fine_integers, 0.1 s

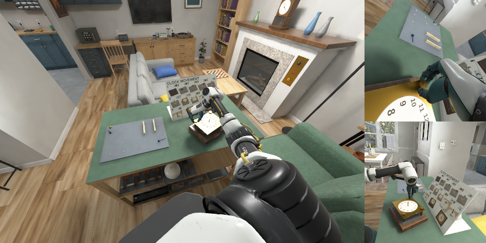R 484 -468 97, -1 -1 -100, 62 79 -1, 15, tips 15 30 124, 24 60 125, 5 60 125, -10 40 59, -21 40 53. Base. Head -35 46. Camera 58 -52 698, 57 -40 -72, -58 -81 0
48371,-46813,9735,-10217,-29646,123,1547,1516,2958,12382,2392,6015,12529,497,5996,12545,-1000,3974,5857,-2112,3985,5286,0,0,0,-6188,8001

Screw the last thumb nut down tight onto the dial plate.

48350,-46880,9718,-15431,-27377,59,64,1815,5907,11182,2086,4364,11879,497,4393,11793,-1010,4040,5738,-2093,4040,5143,3,2,3,-6182,8001
